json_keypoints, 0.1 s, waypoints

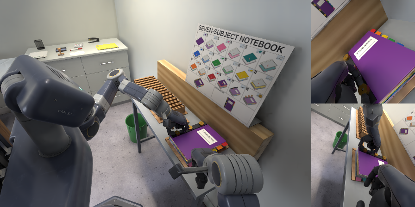R 368 -147 115, 0 0 -100, 46 89 0, 19, tips 17 24 106, 17 70 108, 6 44 74, -10 41 66, -21 39 60. L 454 78 43, 0 0 -100, -97 22 0, 9, tips 18 -30 106, 18 -63 108, 7 -43 69, -10 -40 61, -21 -40 55. Base. Camera 133 -320 594, 37 71 -60, 88 -47 -1
{"right": {"points": [367.9, -146.2, 234.9, 359.4, -163.6, 115.0, 377.2, -129.4, 114.9], "thumb": [17.2, 23.6, 106.5], "index": [17.3, 70.4, 107.7], "middle": [6.3, 43.8, 73.9], "ring": [-9.8, 40.6, 65.9], "little": [-21.2, 38.7, 59.7]}, "left": {"points": [454.4, 77.6, 163.4, 440.1, 81.3, 43.4, 468.0, 74.9, 43.3], "thumb": [18.2, -29.7, 106.2], "index": [18.5, -63.4, 107.7], "middle": [6.6, -43.2, 69.3], "ring": [-9.7, -40.4, 61.3], "little": [-20.8, -39.8, 55.4]}, "base": [0.0, 0.0, 0.000]}

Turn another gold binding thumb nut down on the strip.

{"right": {"points": [367.9, -146.8, 234.8, 359.4, -164.2, 114.8, 377.1, -130.1, 114.7], "thumb": [17.2, 23.7, 106.4], "index": [17.2, 70.5, 107.6], "middle": [6.3, 43.8, 74.0], "little": [-20.9, 38.6, 59.7]}, "left": {"points": [454.9, 77.0, 162.9, 445.4, 81.7, 42.9, 463.4, 72.9, 42.8], "thumb": [18.7, -43.0, 99.7], "index": [20.7, -49.2, 100.3], "middle": [6.6, -43.2, 67.3], "ring": [-9.8, -40.4, 59.4], "little": [-20.4, -40.1, 55.0]}, "base": [-0.4, -0.1, 0.000]}
